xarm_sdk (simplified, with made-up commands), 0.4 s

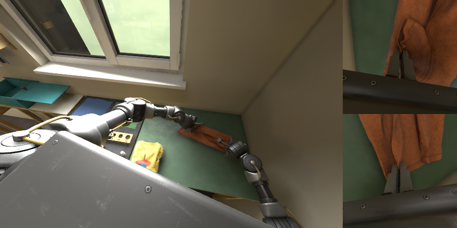R 522 -222 25, 42 -6 -91, 91 -2 42, 4. L 602 36 42, 49 -25 -83, -86 1 -51, 5. Base. Head 22 53. Camera 119 28 787, 56 23 -80, 38 -93 0
right.set_servo_cartesian([522.0, -221.6, 25.0, 155.1, 2.7, 87.6])
right.set_gripper_position(30)
left.set_servo_cartesian([601.6, 35.6, 42.2, -148.4, -12.0, -97.9])
left.set_gripper_position(37)
base.move(0.0, 0.0, 0.0)
head.move(22.0, 53.0)

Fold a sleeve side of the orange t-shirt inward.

right.set_servo_cartesian([518.9, -221.8, 26.5, 155.0, 2.7, 87.6])
right.set_gripper_position(42)
left.set_servo_cartesian([595.1, 35.5, 45.0, -148.4, -12.0, -97.8])
left.set_gripper_position(53)
base.move(0.2, 0.0, 0.0)
head.move(21.9, 53.0)
